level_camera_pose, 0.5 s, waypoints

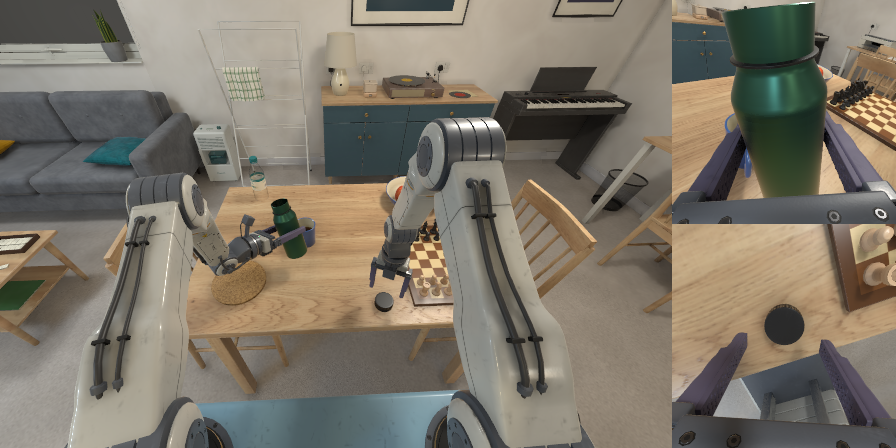R 151 676 459, 0 100 0, 92 0 -39, 80. L -137 585 627, 66 20 73, 75 -26 -61, 69. Camera 763, 0 67 74, 100 0 0
R538669365500600500592500461080 L466646407566520573575474439069

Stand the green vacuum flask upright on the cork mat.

L436645396557521579581500441059
